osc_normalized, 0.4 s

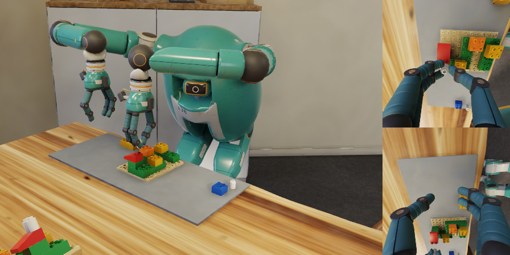R 483 -168 124, 0 0 -100, -98 17 0, 45, tips 0 -31 145, 12 30 147, -12 30 146. L 577 61 113, 6 -1 -100, -98 18 -6, 6, tips 0 12 145, 12 -11 147, -12 -11 147. Base. Camera 1433 666 552, -83 -43 -36, -47 88 3

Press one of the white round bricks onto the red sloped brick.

[0.000, 0.000, 0.000, 0.000, 0.000, 0.000, 0.29, 0.000, 0.000, 0.000, 0.000, 0.000, 0.000, 0.000, 0.000, 0.000, -0.006, -0.025, -0.042, -0.009, 0.003, 0.014, 1.00, 0.000, 0.000, 0.000, 0.000, 0.005, -0.007, 0.000, 0.000, 0.000, 0.000, 0.000, 0.000]
